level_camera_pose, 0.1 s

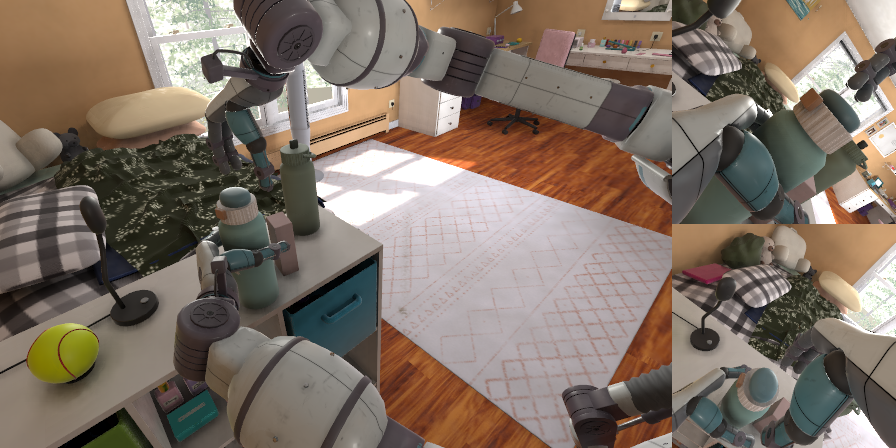R -168 248 543, 0 100 0, -73 0 69, 88, tips 21 3 153, 30 112 154, 5 112 155. L -182 402 558, 51 17 84, 85 0 -52, 107, tips 21 5 153, 30 -123 154, 6 -120 154. Camera 540, -3 56 83, 100 6 0
R458562386500600500427500569088t500500500i500500500m500500500 L455601390551517584585500448107t500500500i500500500m500500500

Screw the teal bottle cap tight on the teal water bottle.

R466557386500600500423500564088t499501500m500499500 L453600387551517584585500448119t500508499i500495499m500491500
